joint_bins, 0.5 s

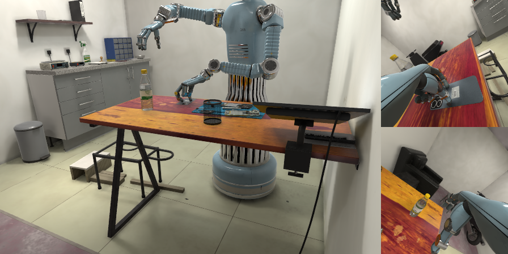R joints 85 87 -78 112 -109 40 -140, 588 -221 1033, 0 0 -100, 95 31 0, 108, tips 16 23 127, 25 155 127, 7 155 127, -11 156 122, -28 155 104. L joints 26 23 -47 103 13 -52 23, 482 -62 742, 2 -1 -100, -79 61 -2, 33, tips 16 -65 127, 25 -114 127, 6 -114 127, -9 -63 72, -21 -61 63. Torso joints 373. Camera 1383 1036 1067, -61 -72 -33, -76 65 -3

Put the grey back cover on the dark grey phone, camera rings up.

128 128 128 128 128 128 128 255 128 128 128 128 128 128 128 128 128 128 128 128 128 128 128 125 125 126 132 122 125 130 78 128 128 128 128 128 128 128 128 128 128 128 128 128 128 128 128
